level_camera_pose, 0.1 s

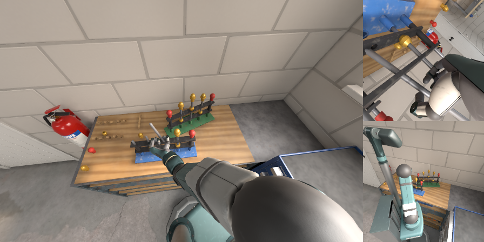R -109 540 295, -3 11 99, -98 19 -6, 14, tips 18 27 107, 18 67 108, 6 44 70. Base. Head 53 54. Camera 763, 0 81 58, 100 0 0
R473635324497511599402519494014t500500500i500500500m500500500 B500500500 E500500

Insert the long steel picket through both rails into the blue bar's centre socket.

R472632324497511599402519494013t500501500m500500504
